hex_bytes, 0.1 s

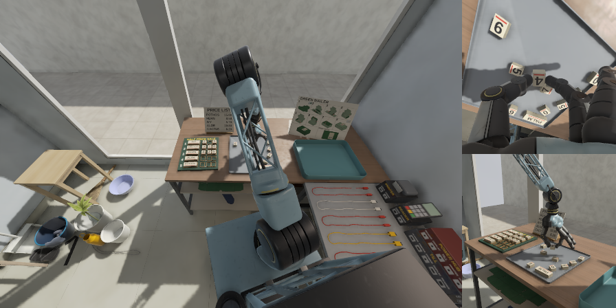R 146 833 770, 3 100 2, 88 -4 48, 23, tips 0 -24 176, 30 115 165, 0 22 178, -30 114 165. Camera 908, 0 78 62, 100 0 0

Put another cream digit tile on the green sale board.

84C7437F980781865AF298008008008008137EE800800800800800800
